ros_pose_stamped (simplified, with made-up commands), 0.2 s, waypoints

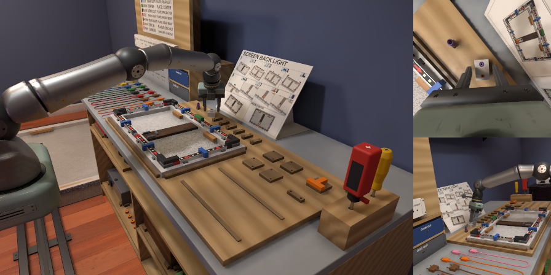R 798 191 50, 19 27 -95, 82 -57 0, 48. Camera 133 -839 502, 47 76 -44, 85 -53 0
pose: {position: {x: 0.7979, y: 0.1907, z: 0.0502}, orientation: {x: -0.874, y: -0.457, z: -0.146, w: 0.077}}
gripper: {position: 0.0477}

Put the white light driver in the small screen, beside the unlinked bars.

pose: {position: {x: 0.7970, y: 0.1913, z: 0.0434}, orientation: {x: -0.874, y: -0.458, z: -0.147, w: 0.077}}
